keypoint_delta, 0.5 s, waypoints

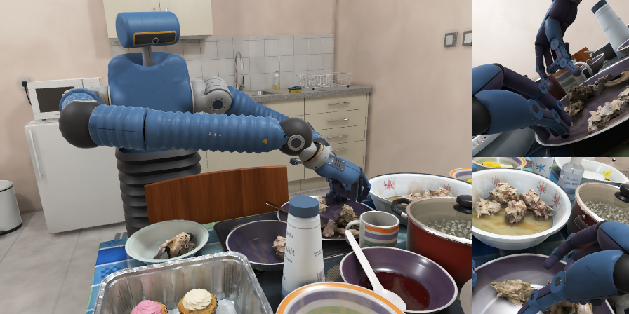R 261 344 797, 22 87 44, 89 1 -45, 37, tips 15 4 144, 15 78 142, 6 35 80, -9 32 70. L 269 389 901, -3 72 -69, -20 67 71, 0, tips 16 -41 143, 24 -48 143, 6 -47 143, -10 -49 138. Camera 423, -1 27 96, 100 5 0

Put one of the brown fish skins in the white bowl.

R521550539490516467482515470t500501500i500500500m500500501r500500500 L501502500499500500499500500t499499500i499505498m500503499r499501499
